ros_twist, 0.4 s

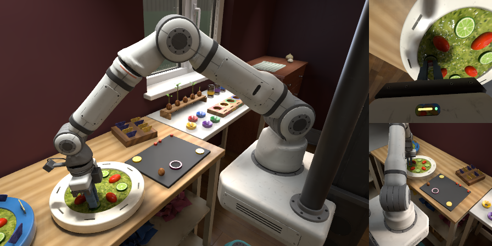R 440 447 859, -8 -8 -99, 72 -69 -1, 12. Base. Camera -101 689 1406, 56 -69 -45, -77 -64 3

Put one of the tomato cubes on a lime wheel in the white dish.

twist: {linear: {x: 0.000, y: 0.000, z: -0.001}, angular: {x: -0.01, y: -0.02, z: -0.01}}
gripper: {position: 0.020}
cmd_vel: {linear: {x: 0.000, y: 0.000}, angular: {z: 0.000}}
